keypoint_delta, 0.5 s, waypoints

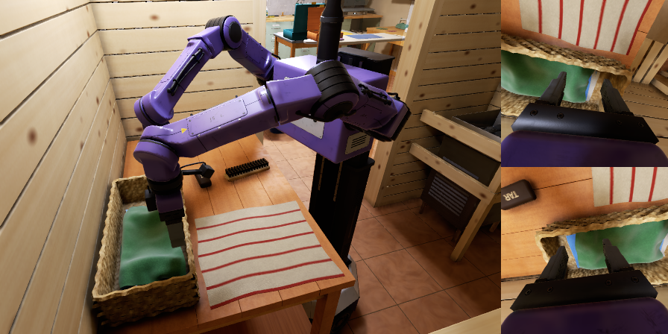R -238 478 681, 0 100 0, 32 0 -95, 66. L -172 476 477, 0 100 0, 31 0 -95, 66. Base. Camera 1418, 0 54 84, 100 0 0

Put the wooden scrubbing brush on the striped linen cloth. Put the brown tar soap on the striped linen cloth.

R501499501500500499500500499 L501499501500500499500501499 B382497529
